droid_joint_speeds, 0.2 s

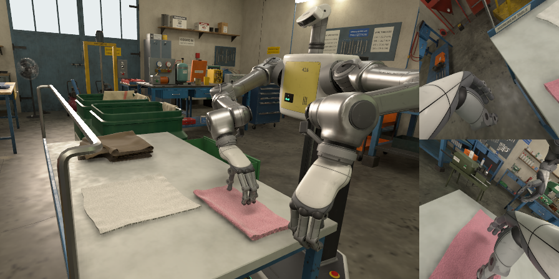R joints 76 -3 -70 63 86 -53 -26, 567 304 858, -1 1 -100, -14 99 1, 84, tips 10 1 134, 25 101 135, 7 101 135, -11 102 132. L joints 45 85 -53 87 83 -65 31, 595 623 932, -33 -10 -94, -90 -26 35, 30, tips 15 -27 134, 25 -73 135, 7 -74 135, -11 -74 131. Torso joints 720. Base. Camera 982 970 1236, -40 -88 -26, -91 40 4

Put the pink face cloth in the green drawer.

[0.08, -0.03, -0.36, -0.15, 0.31, 0.33, -0.08, 0.19, 0.000, 0.000, 0.000, 0.000, 0.000, 0.000, 0.000, 0.000, 0.000, 0.000, 0.000, 0.000, 0.00, 0.00, 0.00, 0.00, 0.00, 0.00, 0.00, 0.70, 0.000, 0.000, 0.000, 0.000, 0.000, 0.000, 0.000, 0.000, 0.000, 0.000, 0.000, 0.000, -0.002, 0.000, 0.000, 0.00]
